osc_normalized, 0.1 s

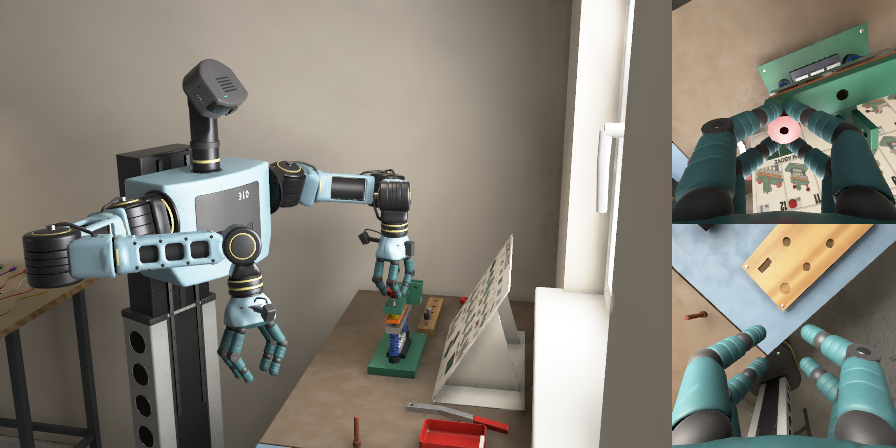R 443 -277 991, 16 -6 -98, -34 -94 1, 31, tips 19 -24 131, 19 24 131, -19 24 131, -19 -24 131. L 402 223 975, -1 0 -100, -3 100 0, 2, tips 20 9 129, 19 -9 129, -19 -9 129, -19 9 129. Base. Camera 1299 -1157 1581, -59 77 -26, 80 60 -2

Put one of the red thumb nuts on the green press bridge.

[0.000, 0.000, 0.000, 0.000, 0.000, 0.000, 0.43, 0.000, 0.000, 0.000, 0.000, 0.000, 0.000, 0.000, 0.000, 0.000, 0.000, 0.000, 0.000, 0.000, 0.000, 0.000, 0.000, 0.000, 0.000, 1.00, 0.000, 0.000, 0.000, 0.000, -0.006, 0.006, 0.000, -0.006, 0.006, 0.000, 0.006, 0.006, 0.000, 0.000, 0.000]
